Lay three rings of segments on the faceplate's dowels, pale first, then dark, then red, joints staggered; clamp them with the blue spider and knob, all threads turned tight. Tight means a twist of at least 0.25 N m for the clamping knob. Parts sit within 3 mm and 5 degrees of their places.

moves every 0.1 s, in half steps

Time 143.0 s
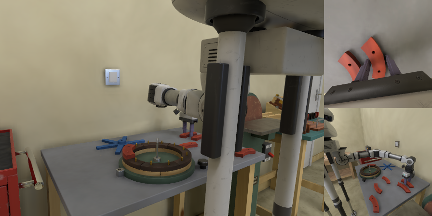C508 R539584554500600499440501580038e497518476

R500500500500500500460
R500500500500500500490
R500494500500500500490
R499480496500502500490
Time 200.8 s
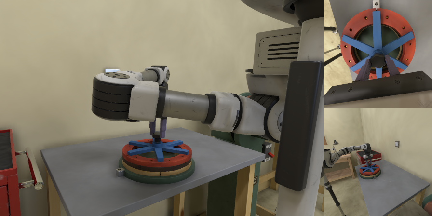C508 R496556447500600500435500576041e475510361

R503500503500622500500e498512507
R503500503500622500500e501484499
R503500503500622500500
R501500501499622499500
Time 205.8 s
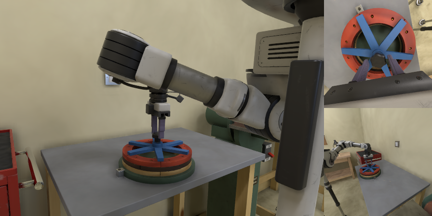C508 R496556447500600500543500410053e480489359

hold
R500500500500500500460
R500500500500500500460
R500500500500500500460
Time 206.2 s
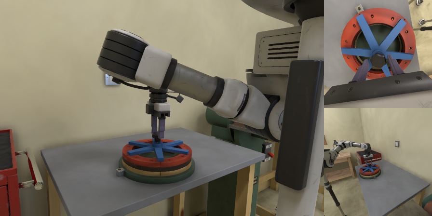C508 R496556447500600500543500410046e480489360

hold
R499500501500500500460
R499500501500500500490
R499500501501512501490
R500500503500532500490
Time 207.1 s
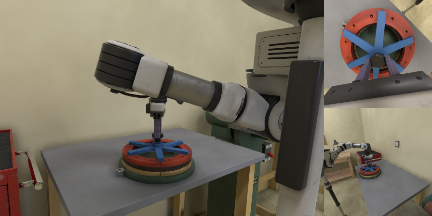C508 R496556447500600499481499402041e478495360

R499500504500622500500
R501500504501622499500
R501500504500622500500
R501500504500622500500e493534510
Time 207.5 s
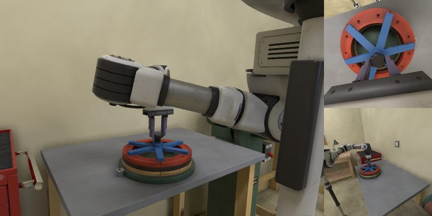C508 R496556447499600499412499452041e476501360

R501500504499622499500
R501500504499624499500
R501500504500624497500
R503500503500622497500
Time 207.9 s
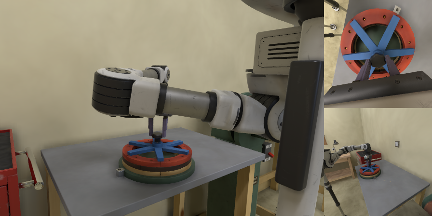C508 R496556447499600499407500538041e475508361

R503500503500622497500
R503500503500622497500e500502503
R503500503499622499500e500494500
R503500503499624499500
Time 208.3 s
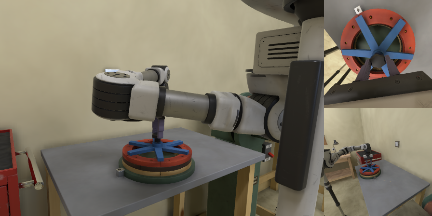C508 R496556447499600500460500592041e475509361

R503500503499624499500
R503500503499622499500e501490504
R501500501499622499500
R501500501497622500500
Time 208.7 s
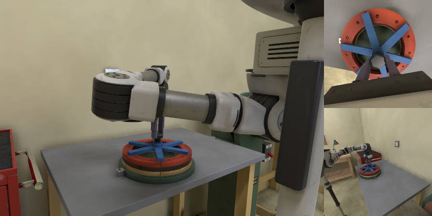C508 R496556447500600501555500584041e475510360

R501500501497622500500
R501500501497622500500
R501500501499608501500
R501500501499580501500
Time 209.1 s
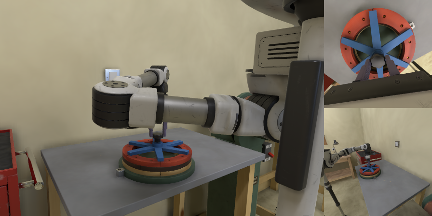C508 R496556447500600500599500514041e474514361

R501500501499550501500
hold
R501500501499506501500
hold
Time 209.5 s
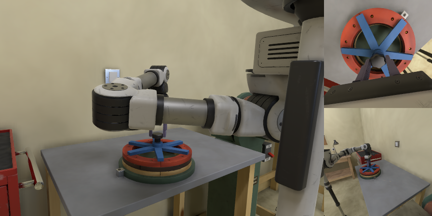C508 R496556447500600500600500492041e474515362

hold
R500500500499500501512
hold
hold
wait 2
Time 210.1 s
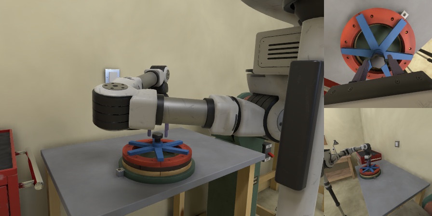C508 R496556447500600499600500492053e474515362

hold
R500500500500488500500
R500500500500468500500
R500500500500440500500
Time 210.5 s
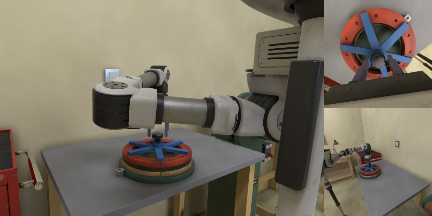C508 R496556447500600499600500508053e474514362

R500500500501408501500
R501500501501388501500
R501500501500380500500
R500500500500378500500
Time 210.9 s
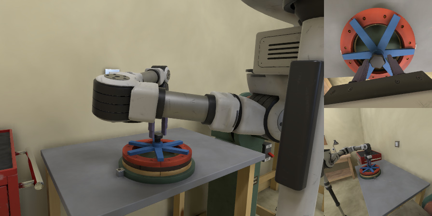C508 R497556448500600499563501578053e475510361

R500500500500378500500
R500500500500380500500
R500500500500380500500
R500500500501380501500
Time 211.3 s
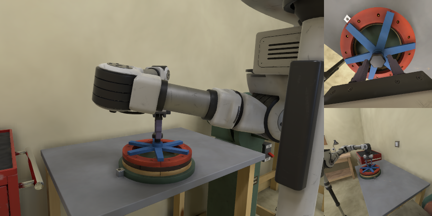C508 R497556447500600499480501598053e476505361

R501498501501378501500
R501500501500378500500
R499500501500380500500
R499500501501380501500
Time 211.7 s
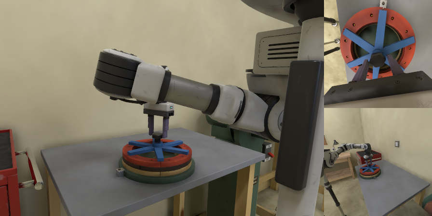C508 R496556448499600499412500547053e477498360

R500500500501380501500
R500500500500380500500
R497500500500380500500e509474497
R499500499500378500500e501496496
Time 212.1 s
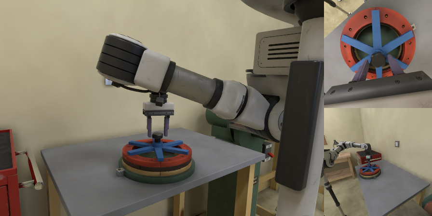C508 R496556448500600499408499461053e479491360

R500498500501378501500
R500498500501380501500e499504499
R499500499500380500500e499504499
R499502499500380500500e499506499
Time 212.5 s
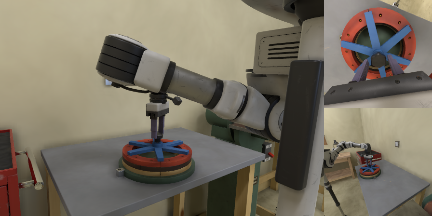C508 R496556448500600499471500404053e479491360

R499500499500380500500e500502500
R500500500501394501500
R500500500500420500500
R500500500500452500500
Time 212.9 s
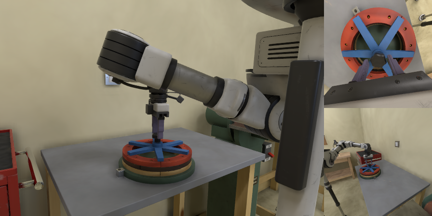C508 R496556448500600500538500408053e480489359

R500500500500478500500
hold
hold
R500500500500502500460
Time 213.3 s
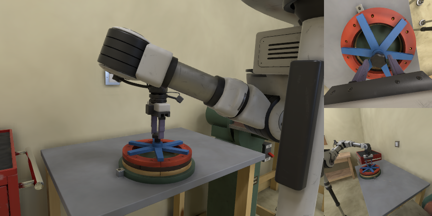C508 R496556447500600500543500410053e480488359

R500500500500502500460e497508500
R500500500500500500460
hold
R500500500500500500460
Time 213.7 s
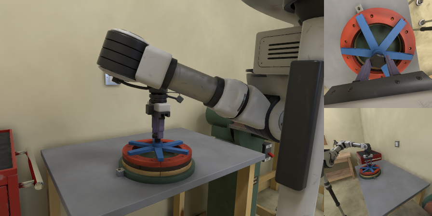C508 R496556447500600500543500410042e480489359

R500500503500500500490
R500500503500504500490
R500500503500522500490
R500500503500546500500
R500500503500578500500
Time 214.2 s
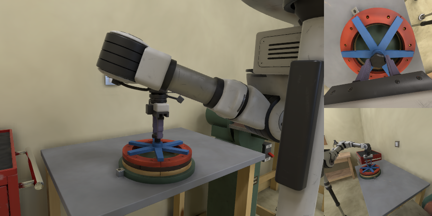C508 R496556447500600499528499404041e479490359

R500500503500606500500
R500500503500618500500
R501500504500622500500
R501500504500622500500e489540506
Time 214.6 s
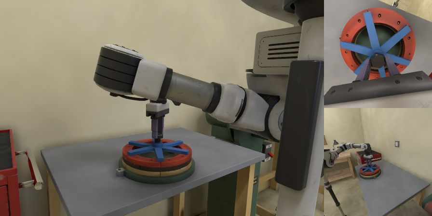C508 R496556447500600499450499413041e477497360

R501500504500624500500
R501500504500624500500
R501500504499622499500
R501500504499622499500
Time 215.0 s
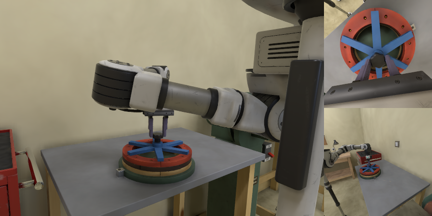C508 R496556447500600499401499483041e476504360

R501500504500624500500
R503500503501624499500e496534507
R503500503500622497500
R503500503500622497500
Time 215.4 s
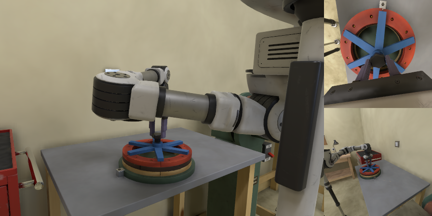C508 R496556447499600500425500566041e475510361

R503500503499624499500e500496503
R503500503499624499500e501488504
R501500501499622499500
R501500501499622499500
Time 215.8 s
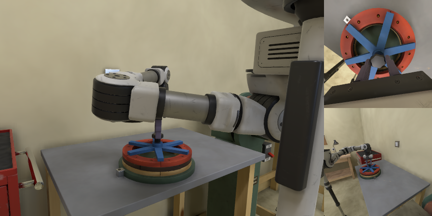C508 R496556447499600500503500600041e475510361

R501500501499624499500e500498503
R501500501497624500500e501482501
R501500501497622500500
R501500501497622500500
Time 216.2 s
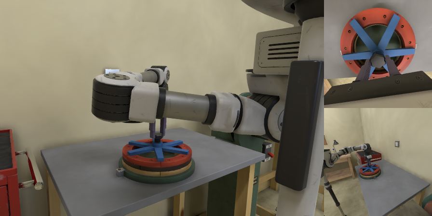C508 R496556447500600501579500561041e475511360

R501500501497618500500
R500500503499596501500
R500500503499566501500
R500500503499536501500
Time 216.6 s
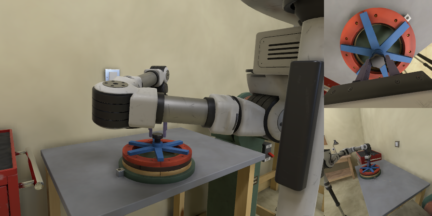C508 R496556447500600500600500498041e474514361

hold
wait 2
R500500503500500500512
hold
hold
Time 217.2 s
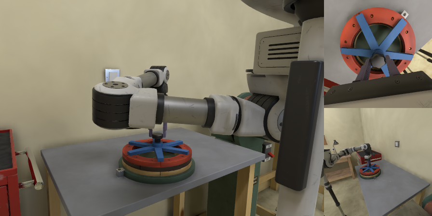C508 R496556447500600500600500492041e474514362

hold
hold
hold
R501500499501490501500
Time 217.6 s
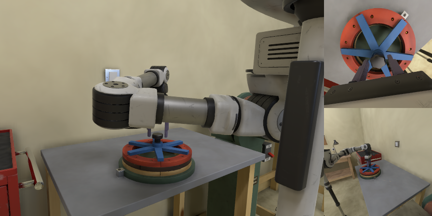C508 R496556448500600500600500492053e474514362

R500500500500470503500
R500500500499438501500
R500500500500406500500
R501500499501388499500
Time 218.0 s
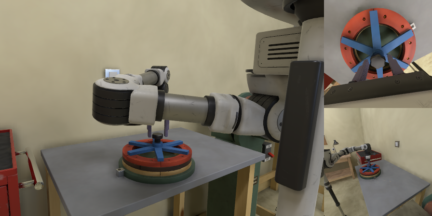C508 R496556447499600499594501534053e475512362

R501500499500382500500
R500500500500380500500
R501500501500378500500
R500500500500378500500
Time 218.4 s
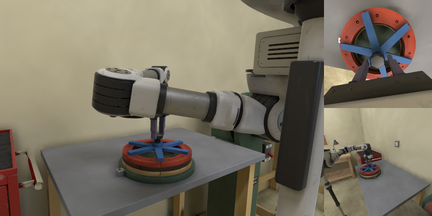C508 R497556447500600499534501594053e475506361

R500498500500380500500
R499498501501380501500
R500500503501378501500
R501500501500378500500
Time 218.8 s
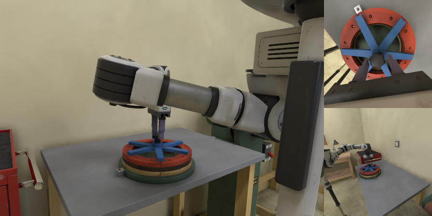C508 R496556448499600499459500591053e477500360

R500500500500380500500
R499500499500380500500
R500500500501380501500
R499500501501380501500
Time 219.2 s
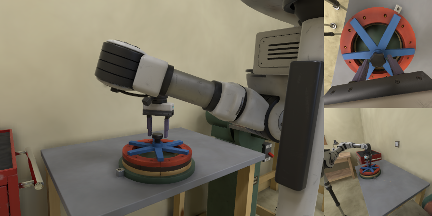C508 R496556448500600499401500515053e479493360

R499500501500380500500e503490500
R499500501500378500500e499502499
R500500500500378500500e499502499
R499500499501380501500e500502497
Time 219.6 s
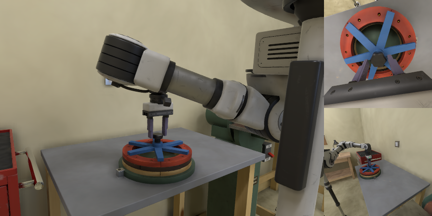C508 R496556448500600499426500433053e479491360

R499500499501380501500
R499500499500380500500e499504499
R500498500500380500500e497506500
R500500500500394500500
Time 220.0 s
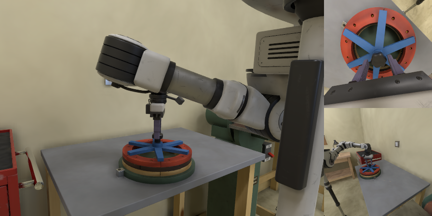C508 R496556448500600500504500400053e479491360

R501500499500420500500e500504500
R500500500500452500500e493522498
R500502500500478500500
R500500500
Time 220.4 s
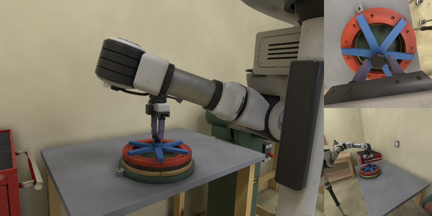C508 R496556448500600500543500410053e479493360

hold
hold
R500500500500502500460
R500500500500502500460
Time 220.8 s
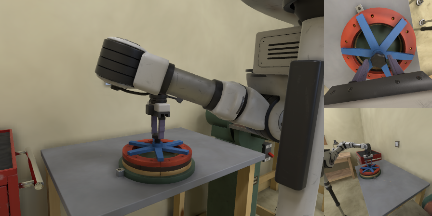C508 R496556448500600500543500409053e479493360

R500500500500500500460
hold
R497500503500500500460
R499500501500500500490
R499500501501512501490
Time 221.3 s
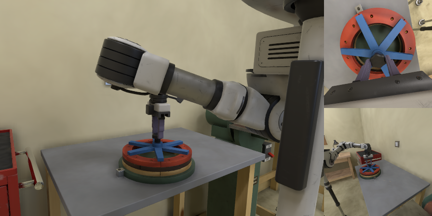C508 R496556447500600499543499410041e479492360

R499500504500534500490
R499500504500564500500
R499500504500594500500e490532501
R499500504500612500500
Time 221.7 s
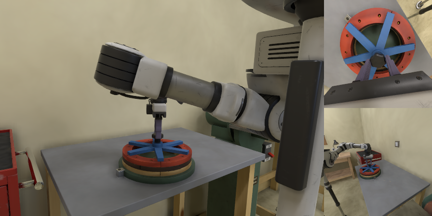C508 R496556447500600499501499400041e478496360

R499500504500620500500
R499500504500622500500
R500500506500622500500
R500500506499622499500e491536508
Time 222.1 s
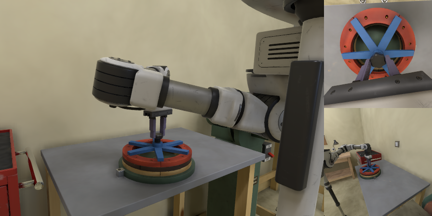C508 R496556447499600500424499435041e476503360

R500500506499624499500
R501500504500624500500
R501500504501622499500
R501500504501622499500
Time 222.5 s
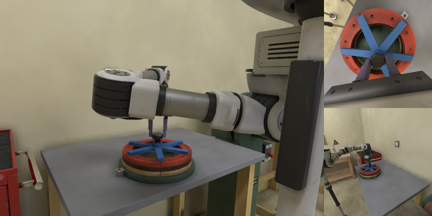C508 R496556447499600499402499518041e475509361

R501500504500622497500
R501500504500622497500e500498500
R503500503500622497500
R503500503500622497500
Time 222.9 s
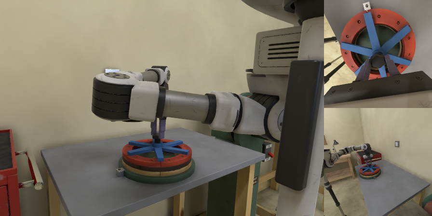C508 R496556447499600500451500587041e475510361

R503500503499624499500
R503500503497624497500e500492503
R503500503497622497500e501480501
R501500501497622500500
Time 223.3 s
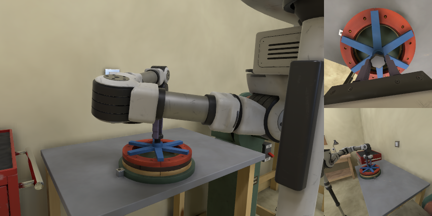C508 R496556447499600500526500597041e475510361

R501500501497622500500
R501500501497622500500e499502504
R501500501497622500500e500486500
R501500501499608501500
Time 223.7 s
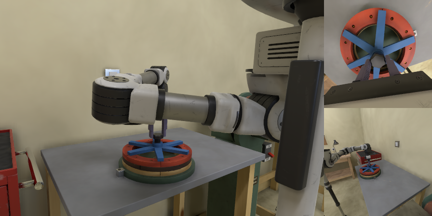C508 R496556447500600500595500531041e475511361

R501500501499584501500
R500500503499552501500
R499500501499524501500
hold
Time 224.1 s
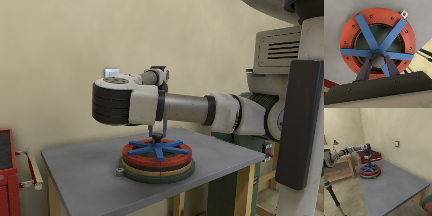C508 R496556447500600500600500490041e475512361

hold
R500500503499500501512
hold
hold
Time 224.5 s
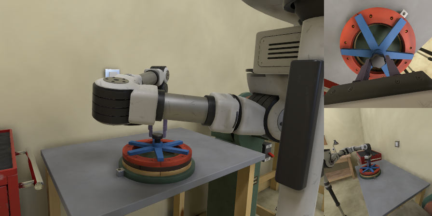C508 R496556447500600499599500490041e474512362

R499500501501500501500
hold
hold
R501500499500496500500
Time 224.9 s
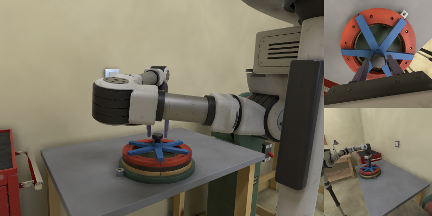C508 R496556447500600500599500490053e475512361

R501500499500478500500
R500500500500454500500
R500500500500422500500
R500500500500396500500
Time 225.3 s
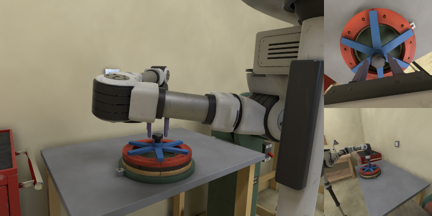C508 R496556447500600500597500522053e475510361

R500500500500384500500
R501500501500380500500
R501500501500378500500
R501500501500378500500
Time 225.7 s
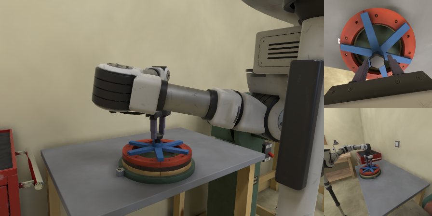C508 R496556448500600500536500593053e476505360

R500500500500380500500e509462497
R500500500500380500500
R500500500500380500500
R500500500500380500500
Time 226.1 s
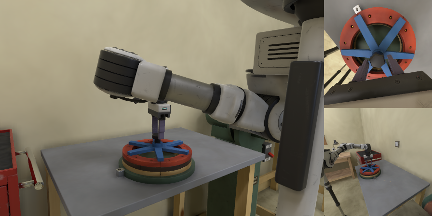C508 R496557448500600499451501587053e477497360

R499500501500378500500
R499500501501378501500
R500500500501380501500e507480502
R500498500500380500500e500500500
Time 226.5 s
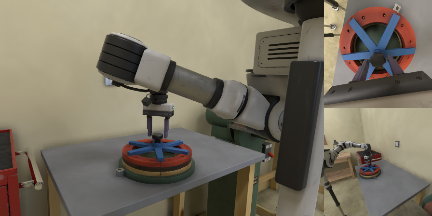C508 R496556448500600499402500517053e479491360

R500500500500380500500e500498500
R499500501500380500500e497508500
R500500500501378501500
R500500500501378501500e500502500
